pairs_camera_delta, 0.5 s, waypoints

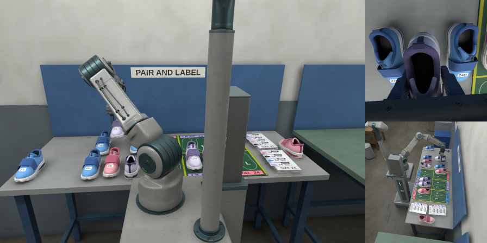R -346 25 1249, -2 94 34, 100 -1 9, 50. Base. Camera 585, 1 -94 -34

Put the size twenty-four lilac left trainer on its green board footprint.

position x=+172 y=-16 z=+23 rotation rx=-0.1 ry=+0.0 rz=-0.1 grip=-12 | base forward=+0 left=+0 turn_left=+0.0
